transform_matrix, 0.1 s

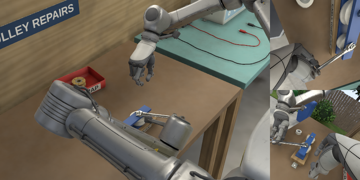R 603 -206 132, -14 6 -99, -2 100 6, 10, tips 17 32 122, 18 70 124, 7 47 80, -11 44 71. L 447 -174 69, 47 -87 -10, 6 -9 99, 0, tips 17 -43 133, 25 -57 135, 6 -57 135, -11 -46 60. Base. Camera 10 575 861, 50 -61 -61, -77 -64 1
right matrix: -0.990 -0.017 -0.140 0.603 -0.025 0.998 0.057 -0.206 0.139 0.060 -0.989 0.132; gripper: 0.010; thumb: 0.017 0.032 0.122; index: 0.018 0.070 0.124; middle: 0.007 0.047 0.080; ring: -0.011 0.044 0.071
left matrix: 0.878 0.056 0.474 0.447 0.478 -0.086 -0.874 -0.174 -0.009 0.995 -0.102 0.069; gripper: 0.000; thumb: 0.017 -0.043 0.133; index: 0.025 -0.057 0.135; middle: 0.006 -0.057 0.135; ring: -0.011 -0.046 0.060
base: 0.000 0.000 0.000

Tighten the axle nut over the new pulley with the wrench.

right matrix: -0.990 -0.017 -0.140 0.603 -0.025 0.998 0.056 -0.206 0.139 0.059 -0.989 0.132; thumb: 0.017 0.031 0.122
left matrix: 0.942 0.043 0.332 0.439 0.334 -0.094 -0.938 -0.157 -0.009 0.995 -0.103 0.070; thumb: 0.021 -0.082 0.111; index: 0.020 -0.035 0.124; middle: 0.005 -0.038 0.123
